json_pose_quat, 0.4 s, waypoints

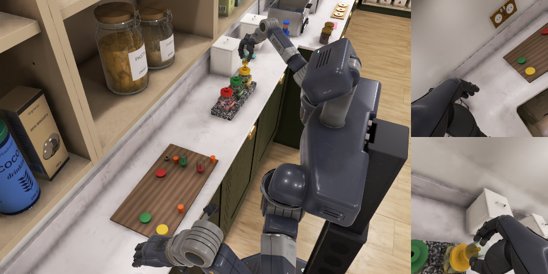R 516 -681 198, 0 0 -100, 88 -48 0, 27, tips 14 27 124, 24 68 125, 6 69 125, -10 43 56, -22 42 51. L 299 456 259, 0 0 -100, -100 0 0, 96, tips 15 12 123, 21 -106 124, 4 -106 125, -13 -107 122, -28 -104 102. Base. Camera 37 760 1047, 32 -66 -68, -90 -44 0
{"right": {"position": [0.516, -0.681, 0.198], "rotation": [0.001, 0.860, 0.511, 0.002], "gripper": 0.027, "thumb": [0.014, 0.027, 0.124], "index": [0.024, 0.068, 0.125], "middle": [0.006, 0.069, 0.125], "ring": [-0.010, 0.043, 0.056], "little": [-0.022, 0.042, 0.051]}, "left": {"position": [0.299, 0.456, 0.259], "rotation": [0.001, 0.707, -0.707, -0.001], "gripper": 0.096, "thumb": [0.015, 0.012, 0.123], "index": [0.021, -0.106, 0.124], "middle": [0.004, -0.106, 0.125], "ring": [-0.013, -0.107, 0.122], "little": [-0.028, -0.104, 0.102]}, "base": [0.000, 0.000, 0.000]}

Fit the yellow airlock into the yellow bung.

{"right": {"position": [0.515, -0.682, 0.185], "gripper": 0.012, "thumb": [0.015, 0.041, 0.120], "index": [0.023, 0.062, 0.124], "middle": [0.006, 0.061, 0.122], "ring": [-0.011, 0.043, 0.056], "little": [-0.021, 0.041, 0.051]}, "left": {"rotation": [0.002, 0.707, -0.707, -0.001]}}
